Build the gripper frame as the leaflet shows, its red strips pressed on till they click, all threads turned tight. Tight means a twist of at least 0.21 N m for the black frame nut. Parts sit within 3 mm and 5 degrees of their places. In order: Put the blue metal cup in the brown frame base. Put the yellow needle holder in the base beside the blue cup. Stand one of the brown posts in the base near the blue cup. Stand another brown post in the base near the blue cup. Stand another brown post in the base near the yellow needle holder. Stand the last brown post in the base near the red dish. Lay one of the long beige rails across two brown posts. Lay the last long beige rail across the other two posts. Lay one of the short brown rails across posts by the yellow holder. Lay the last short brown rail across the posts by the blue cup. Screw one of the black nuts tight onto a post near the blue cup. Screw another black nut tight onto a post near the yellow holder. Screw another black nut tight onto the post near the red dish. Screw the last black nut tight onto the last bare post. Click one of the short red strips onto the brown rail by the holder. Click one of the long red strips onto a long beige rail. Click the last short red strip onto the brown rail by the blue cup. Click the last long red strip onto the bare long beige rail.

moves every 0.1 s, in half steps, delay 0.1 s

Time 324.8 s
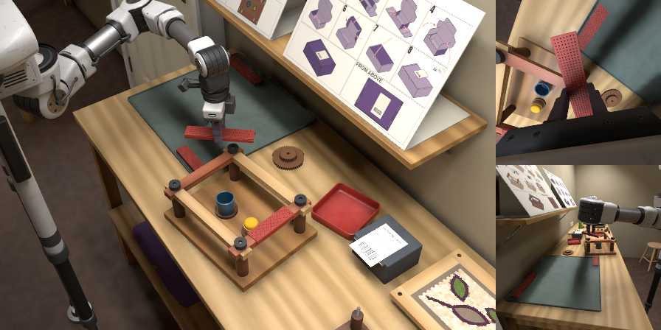C545 R468762533500600501518499598034e417713608

R493496413499540498500
R491502406500538500500
R490510400500538500500
R487516395500538500500
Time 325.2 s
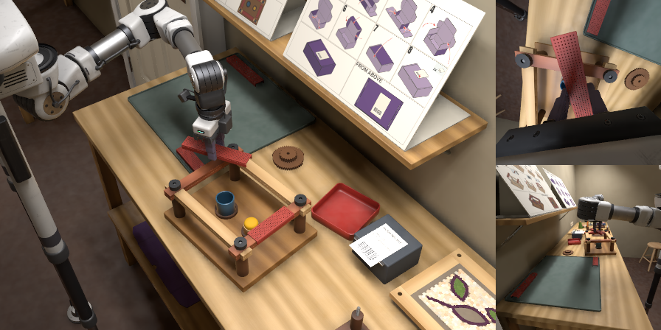C545 R466760515501600500545499589034e428712597

R486520394498536501500
R483522393498534501500
R483524397497532499500
R487522414499522498500
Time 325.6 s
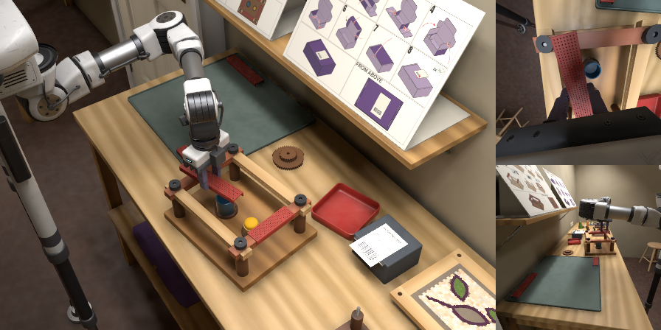C545 R463764493500600500567500574034e440714580

R489520436
R494522464
R497524488
R500518500
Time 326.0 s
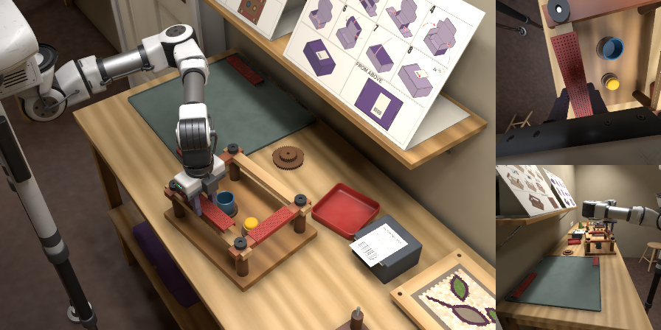C545 R461769478501600500574499568034e445715568

hold
hold
hold
hold
R499506498506500494500
